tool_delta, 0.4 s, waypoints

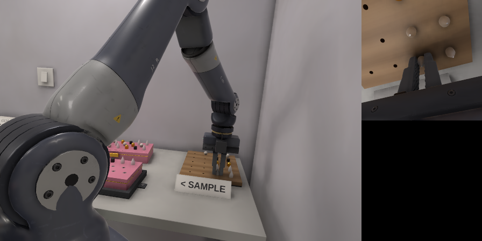R 140 281 619, 0 100 1, 99 0 -17, 11. Base. Camera 1174, 1 19 98, 100 -6 0

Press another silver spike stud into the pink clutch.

R495479439500500500489 B500500500
